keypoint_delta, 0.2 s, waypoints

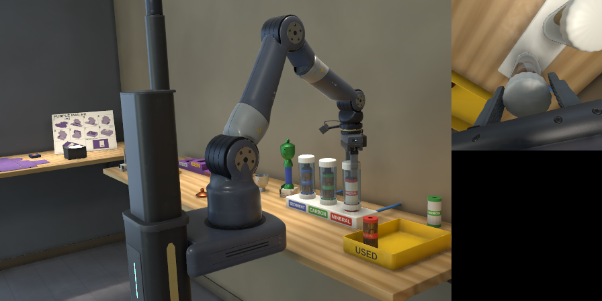R 383 335 1496, 0 100 0, 5 0 100, 67. Base. Camera 503, -1 16 99, 100 5 0

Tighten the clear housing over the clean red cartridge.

R499500500530499519472499483 B500500500
